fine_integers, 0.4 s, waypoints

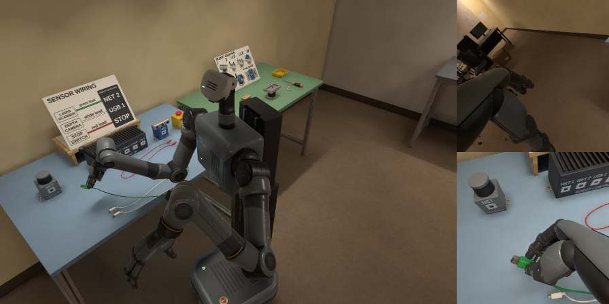R 577 -330 141, 60 30 -74, -19 -85 -49, 5, tips 15 37 123, 25 60 125, 6 58 125, -14 43 56. L 497 346 342, 0 0 -100, -100 0 0, 96, tips 17 13 122, 29 -106 123, 6 -107 125, -18 -107 121. Base. Camera 573 869 1091, -42 -68 -60, -85 52 0
57720,-32979,14115,-25429,4723,-7978,522,1528,3720,12297,2468,6016,12496,560,5768,12509,-1357,4300,5647,49698,34631,34196,22208,-22208,2,9600,1685,1264,12196,2906,-10599,12349,560,-10691,12459,-1799,-10702,12099,0,0,0

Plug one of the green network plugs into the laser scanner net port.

61272,-34459,12802,-22826,7564,-8398,0,2257,7511,10196,2270,3836,11498,560,3754,11386,-1349,4308,5649,49698,34632,34188,22207,-22208,-3,9600,1685,1264,12196,2906,-10599,12349,560,-10691,12459,-1799,-10702,12099,2,0,6
